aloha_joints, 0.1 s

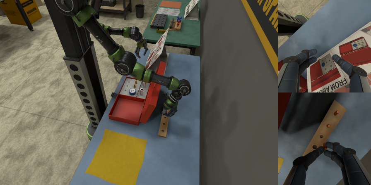R joints 2 30 50 -22 -109 -39, 580 -274 82, 4 4 -100, 82 58 6, 0, tips 0 -9 146, 12 11 148, -12 5 145. L joints 6 -35 124 -28 -58 -132, 286 286 118, 0 0 -100, 71 71 0, 40, tips 0 29 145, 12 -28 147, -12 -28 147. Torso joints 835. Base. Camera 522 -903 947, -15 66 -74, 98 21 0
[0.101, -0.618, 2.158, -0.494, -1.020, -2.308, 0.31, 0.000, 0.029, 0.145, 0.012, -0.028, 0.147, -0.012, -0.028, 0.147, 0.039, 0.519, 0.864, -0.387, -1.899, -0.687, 0.00, 0.000, -0.009, 0.146, 0.012, 0.011, 0.148, -0.012, 0.005, 0.145, 0.835, 0.000, 0.000, 0.000]

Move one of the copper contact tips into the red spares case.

[0.101, -0.619, 2.158, -0.494, -1.019, -2.308, 0.32, 0.000, 0.029, 0.145, 0.012, -0.028, 0.147, -0.012, -0.028, 0.147, 0.029, 0.523, 0.966, -0.510, -1.895, -0.908, 0.00, 0.000, -0.006, 0.144, 0.012, 0.005, 0.145, -0.012, 0.005, 0.146, 0.835, 0.000, 0.000, 0.001]
